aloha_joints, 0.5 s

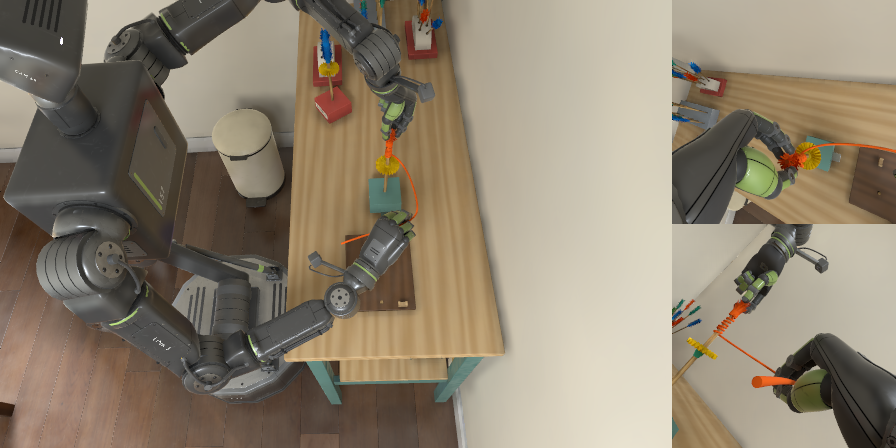R joints 17 18 -24 90 120 -25 -93, 556 -25 181, 59 67 -44, 29 33 90, 0, tips 15 43 124, 23 49 125, 6 48 125, -10 43 56, -22 42 51. L joints 108 26 -106 84 91 -89 102, 539 129 279, -24 -25 -94, -64 -69 35, 14, tips 15 -33 123, 24 -61 124, 5 -64 125, -10 -43 56, -22 -41 51. Torso joints 457. Base. Camera 471 -515 1056, -6 48 -87, 100 -2 -8
[1.888, 0.458, -1.842, 1.462, 1.582, -1.548, 1.786, 0.15, 0.015, -0.033, 0.123, 0.024, -0.061, 0.124, 0.005, -0.064, 0.125, -0.010, -0.043, 0.056, -0.022, -0.041, 0.051, 0.300, 0.315, -0.424, 1.575, 2.099, -0.436, -1.619, 0.00, 0.015, 0.043, 0.124, 0.023, 0.049, 0.125, 0.006, 0.048, 0.125, -0.010, 0.043, 0.056, -0.022, 0.042, 0.051, 0.457, 0.000, 0.000, 0.000]

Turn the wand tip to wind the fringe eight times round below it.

[1.862, 0.507, -1.803, 1.481, 1.554, -1.403, 1.208, 0.00, 0.015, -0.046, 0.120, 0.023, -0.055, 0.123, 0.005, -0.054, 0.121, -0.010, -0.044, 0.055, -0.021, -0.041, 0.051, 0.300, 0.348, -0.389, 1.549, 2.157, -0.487, -1.649, 0.00, 0.017, 0.058, 0.117, 0.021, 0.042, 0.122, 0.005, 0.041, 0.121, -0.010, 0.043, 0.057, -0.022, 0.042, 0.051, 0.456, 0.000, 0.000, 0.000]
